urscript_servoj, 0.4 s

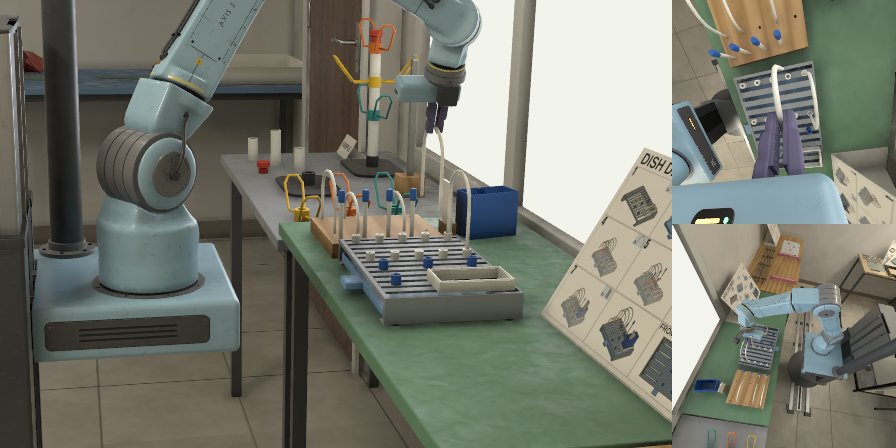R joints -33 29 -29 95 18 73 59, 558 180 231, 0 35 -94, 100 -2 -1, 5. Torso joints 480. Base. Camera -33 -1624 538, 22 94 -25, 98 -22 2
servoj([-0.5737, 0.5049, -0.4990, 1.6646, 0.3189, 1.2737, 1.0260])
rq_move(238)
set_torso([0.480])
set_base([0.000, 0.000, 0.0000])

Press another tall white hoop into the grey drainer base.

servoj([-0.5206, 0.5659, -0.4713, 1.7385, 0.4212, 1.1557, 0.9445])
rq_move(255)
set_base([0.000, 0.000, 0.0001])
